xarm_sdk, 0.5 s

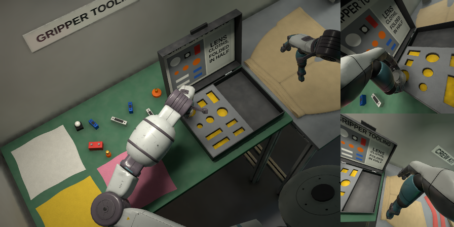R 705 -201 328, 0 0 -100, 100 0 0, 119, tips 21 -14 152, 30 130 154, 6 130 155. L 765 197 91, 0 0 -100, -92 38 0, 47, tips 21 -22 153, 30 -90 155, 6 -90 155. Base. Camera -17 433 1490, 48 -10 -87, -27 -96 -4
right.set_servo_cartesian([705.5, -201.4, 328.0, -180.0, 0.0, 90.0])
right.set_gripper_position(850)
right.move_thumb(21.3, -13.5, 151.9)
right.move_index(30.0, 129.5, 153.6)
right.move_middle(5.7, 130.2, 154.5)
left.set_servo_cartesian([764.8, 197.1, 90.8, 179.8, -0.1, -112.6])
left.set_gripper_position(339)
left.move_thumb(21.2, -22.2, 153.2)
left.move_index(30.4, -89.7, 155.0)
left.move_middle(5.6, -90.5, 154.6)
base.move(0.0, 0.0, 0.0)

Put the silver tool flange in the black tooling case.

right.set_servo_cartesian([705.2, -201.1, 328.0, -180.0, 0.0, 90.0])
left.set_servo_cartesian([773.1, 183.9, 79.7, 180.1, 0.0, -112.6])
left.set_gripper_position(236)
left.move_thumb(22.3, -40.8, 150.3)
left.move_index(29.9, -77.4, 152.7)
left.move_middle(5.9, -84.2, 153.2)
